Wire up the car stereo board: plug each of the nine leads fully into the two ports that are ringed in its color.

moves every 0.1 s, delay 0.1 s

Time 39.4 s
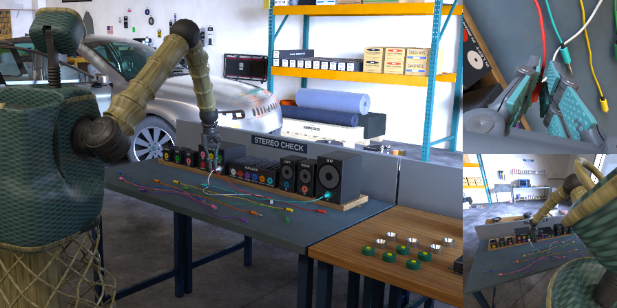C513 R480658868506600500401506485011e457513788

R481500522500518501500
R481500523501518501500
R481500523501518501500
R481500522500518501500
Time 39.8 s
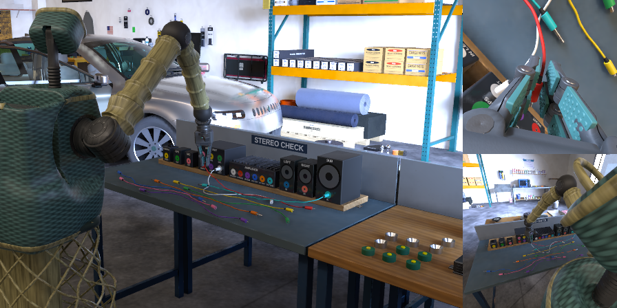C513 R472658878505600499401505513011e448515796

R481500523501518502500
R481502523501518502500
R482505522501519501500
R484510521501518501500
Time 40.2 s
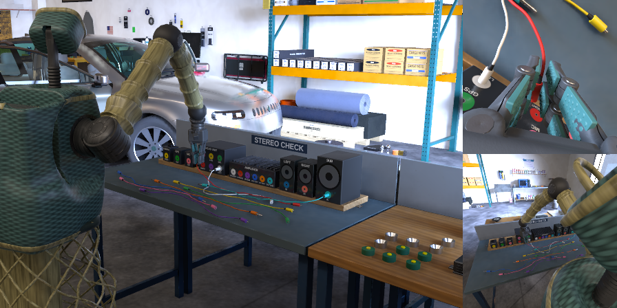C513 R464658888502600499408502540011e439519804

R487515517501517501500
R493519511501516501500
R498516505501512500500
R499510502501507500500
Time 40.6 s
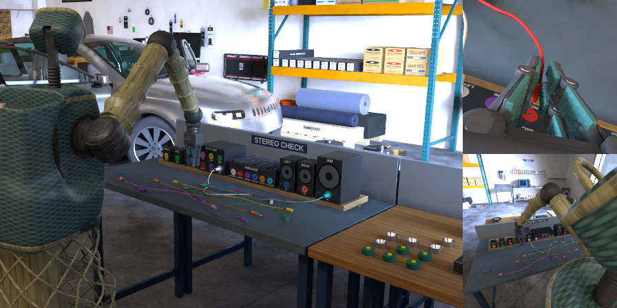C513 R458665895500600499422501563011e433525812

R499505500
R500501500500501500500
R501500500
hold
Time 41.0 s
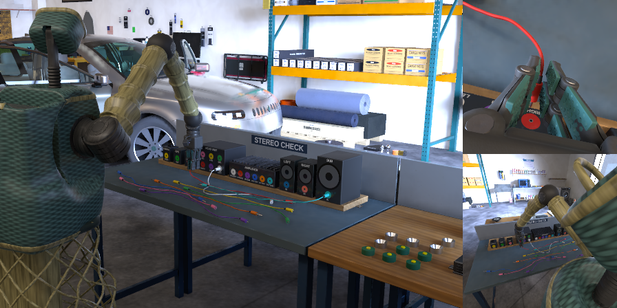C513 R458668896500600500426500568011e432527813

hold
hold
R500499501
R500498503
R501498505
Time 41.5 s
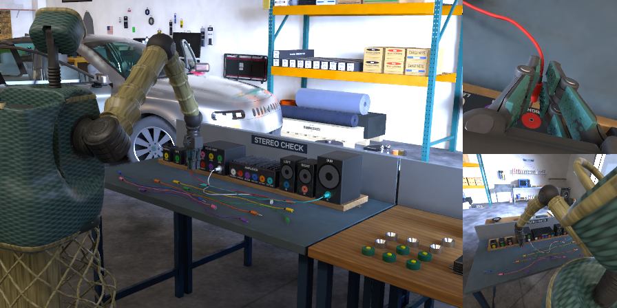C513 R458668896500600500427500568011e432527813

R501498505
R501499505
R501498505
R501498505
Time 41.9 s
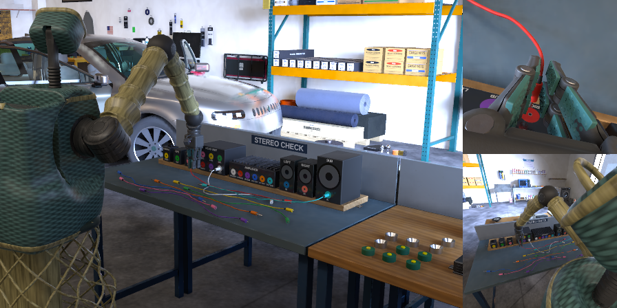C513 R459667898500600500427500568011e432528814

R501499505
R502500505
R503500504
R503500503
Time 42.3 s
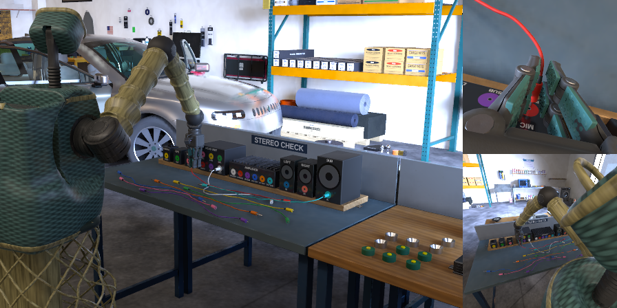C513 R460666901500600500426500568011e432529815

R503499503
R503499504
R503499504
R503500505
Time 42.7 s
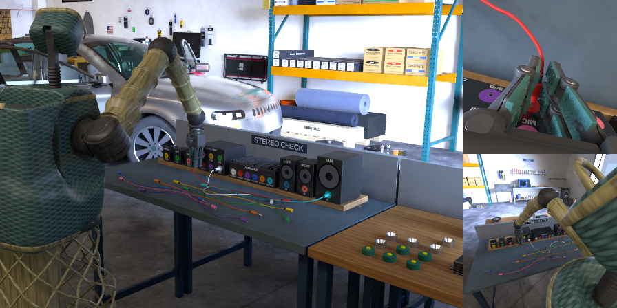C513 R461667902500600499427500568011e433530815

R504500505
R503499505
R504500505
R505500506
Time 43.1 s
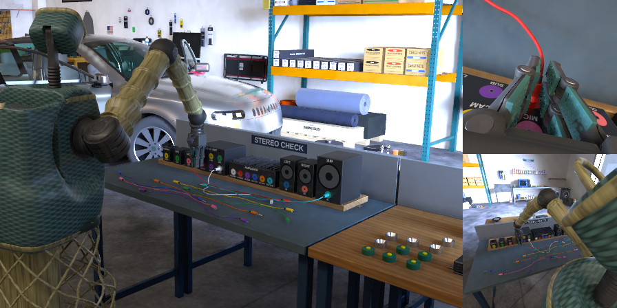C513 R462666903500600499427500568011e434532816

R504500506
R505500507
R507500508
R508500510
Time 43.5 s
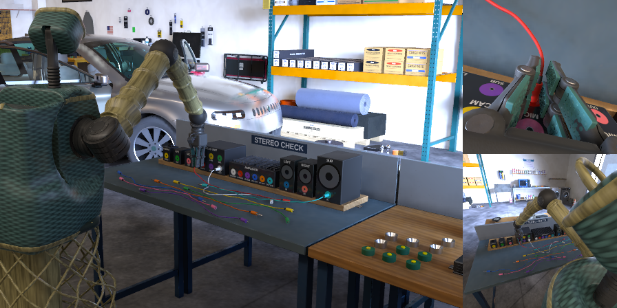C513 R463666904499600499427500568011e434533817

R510500512
R511500513
R501502502501500500500
R501501502502500499500
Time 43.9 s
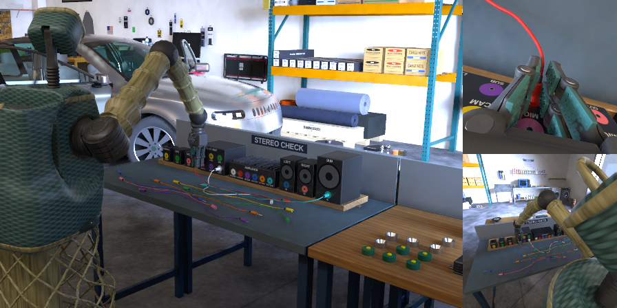C513 R463666904499600498427501568011e435534817

hold
hold
hold
hold
R500500501501500499500
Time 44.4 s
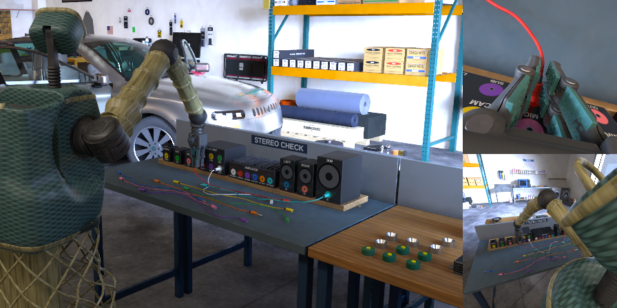C513 R463666904499600499427500568011e434533816

R499500499
hold
hold
R499499499500500500518
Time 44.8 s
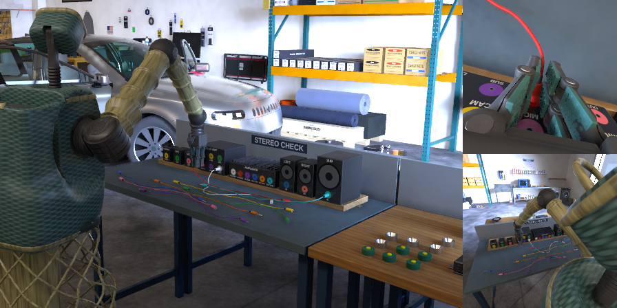C513 R463667904500600500427500568011e434532816

hold
hold
hold
R499500500
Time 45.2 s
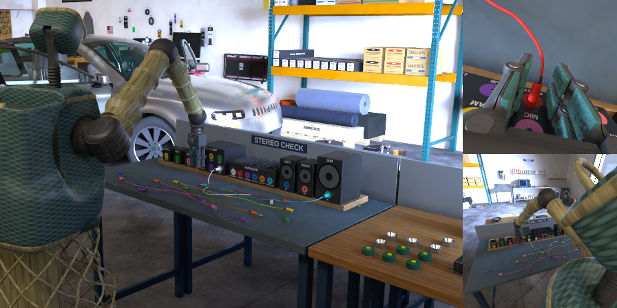C513 R462666903500600500427500568029e434532816

R498499499
R497496497
R496492494500499500500
R494490491500497500500
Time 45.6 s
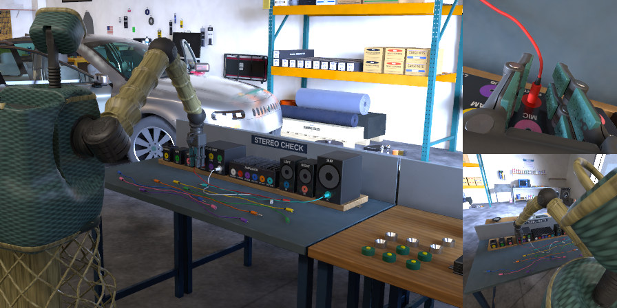C513 R461665902500600500427500568029e433531816

R493489489500491500500
R492490488500484500500
R492491488500482501500
R492493487500481501500
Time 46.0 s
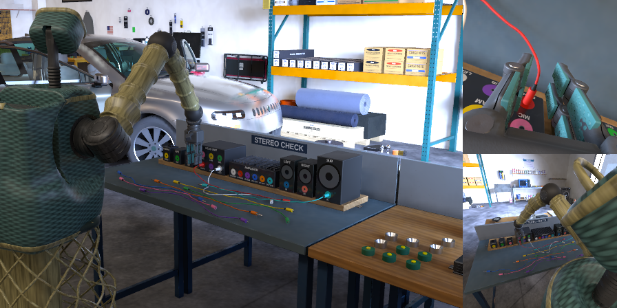C513 R458661898500600500416500554029e433525811

R492494487500481500500
R492495486500481500500
R491497485499481500500
R492498485499481500500
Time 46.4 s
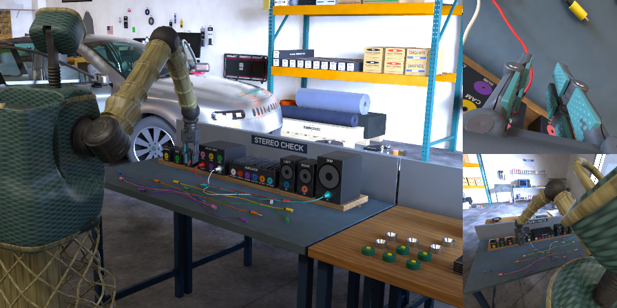C513 R455659892500600500404500528029e437520806

R493499485500482500500
R492500485500482501500
R492502485500481501500
R493503485500481500500
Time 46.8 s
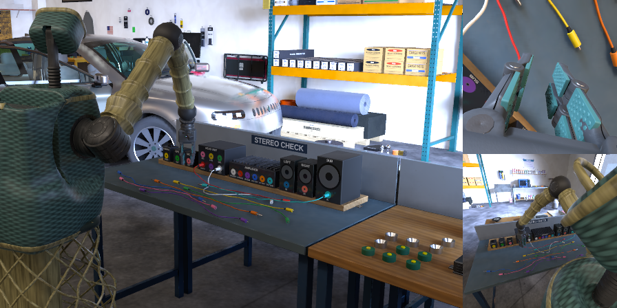C513 R451659885500600500400500500029e441516801

R493504485500481500500
R493505486500481500500
R493507486499481500500
R494508487499482500500
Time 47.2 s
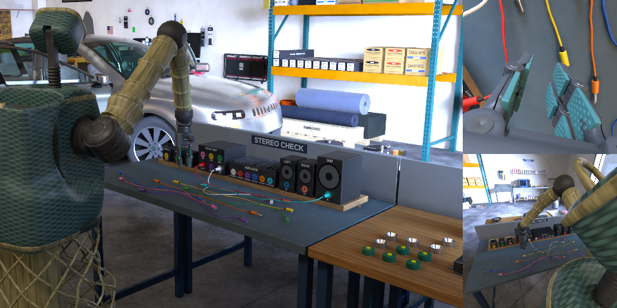C513 R448661878500600500404500471029e445515798

R494510488500482501500
R494511489500481501500
R495512490500481500500
R496513491500482500500
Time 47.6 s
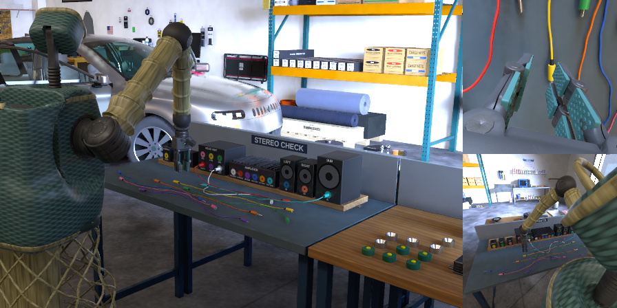C513 R446665873500600500417500445029e450516796

R496514492500482500500
R496513493500483500500
R498510495500487500500
R499506498500492500500
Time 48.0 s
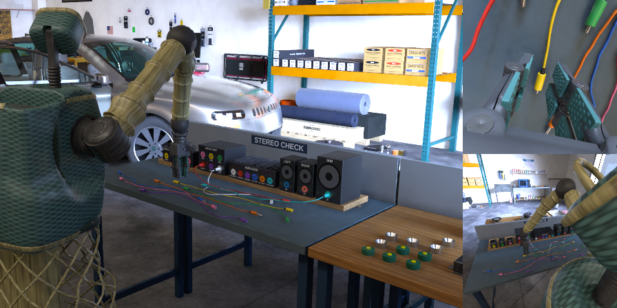C513 R444671870500600500434500425029e454519796

hold
hold
hold
R499503499500500500492
R499507498500501500500
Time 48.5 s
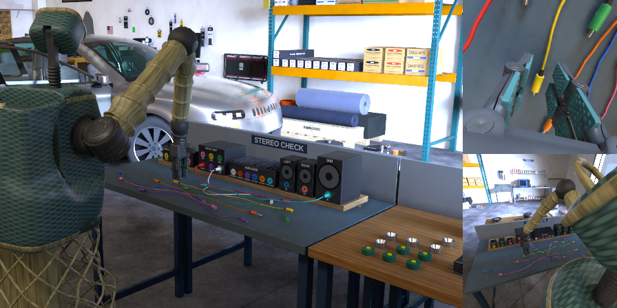C513 R444672870500600500438500422029e455520796

R499512498500502500500
R499515499500502500500
R499513499
R499508500
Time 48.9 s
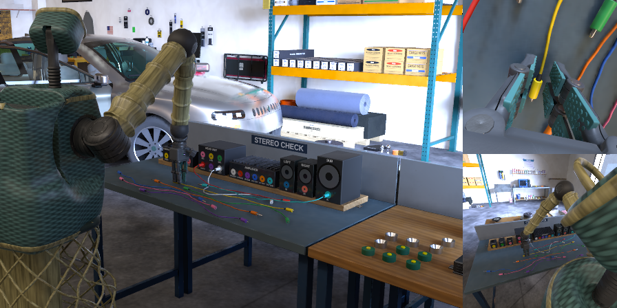C513 R444677869500600500436500423021e454523799

R499504500
hold
R500501500500500500478
hold
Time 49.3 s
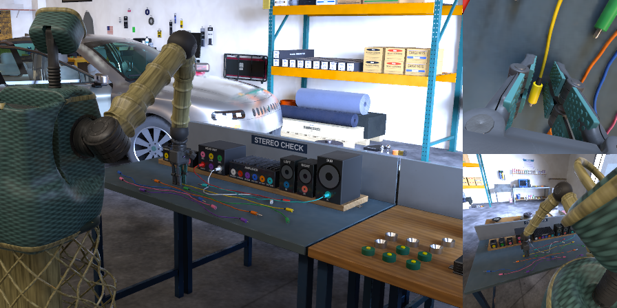C513 R444679869500600500436500423021e454524800

hold
hold
hold
hold
R498496501
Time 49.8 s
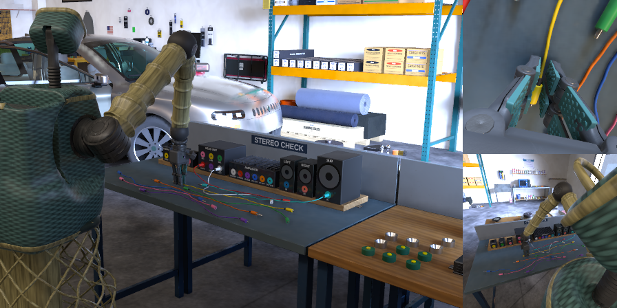C513 R444679869500600500436500423011e454524800

R497491504500502500500
R494484510500508500500
R490480517500513500500e488493501
R486482523500517500500e483495506
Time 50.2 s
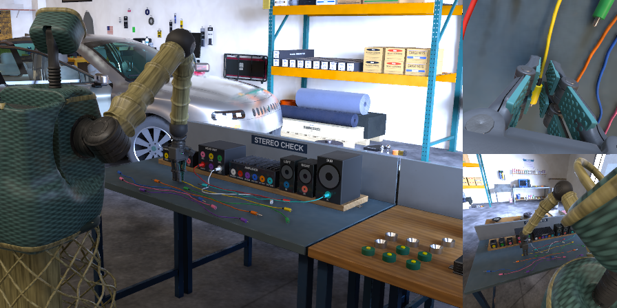C513 R442674872500600500430500429011e452522800

R484487527500519500500e478499511
R483491529500519500500e476502515
R483493530500519500500e475504516
R483494530500519500500e475506516
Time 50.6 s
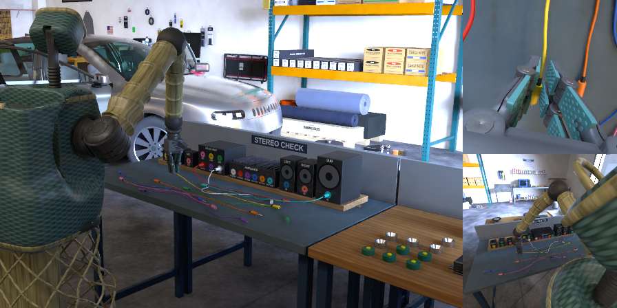C513 R435669884500600500413500451011e443521804

R483496530500519500500e475508516
R483497530501519500500e475509516
R482498531501519499500e475510516
R482498530500519499500e475511516
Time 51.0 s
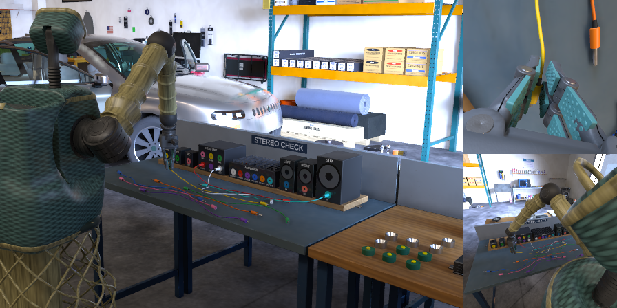C513 R428667897500600500402500479011e432525811

R483498530500518500500e475512516
R483498530501518500500e480514515
R482498531501519500500e490517513
R483499531501519500500e498520513
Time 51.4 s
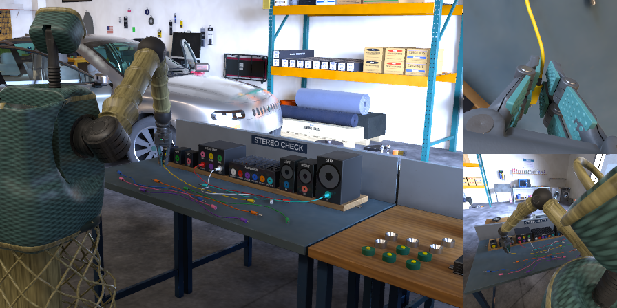C513 R420666911500600500400500507011e422530819

R484499531501519500500e502522512
R485500531501519500500e503525513
R485500531500519500500e503528514
R487500532501519500500e503529514
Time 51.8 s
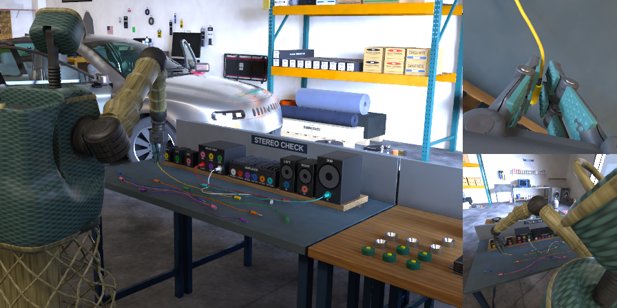C513 R413666925500600500407500536011e422540824

R489502533501519500500e503532514
R492503532501518500500e501534514
R496504529501516500500e499534514
R499505521501512500500e499527510
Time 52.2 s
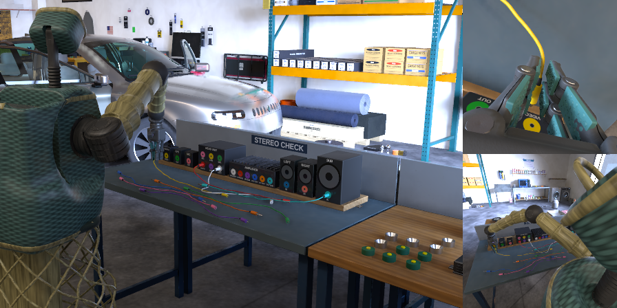C513 R409667939500600500420500560011e423555831

R502503513501508500500e501518507
R502501506e501508502
R501500501500501500500e501503501
hold
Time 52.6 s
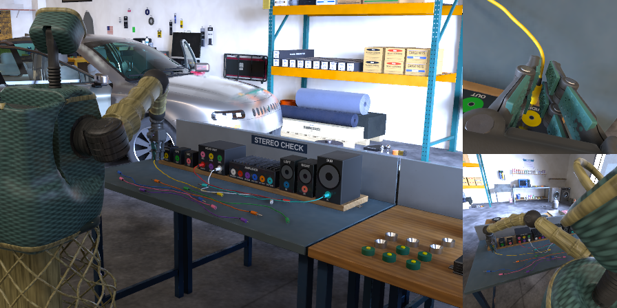C513 R409668944500600500427500568011e423564834

hold
hold
hold
R500499502
R501498504
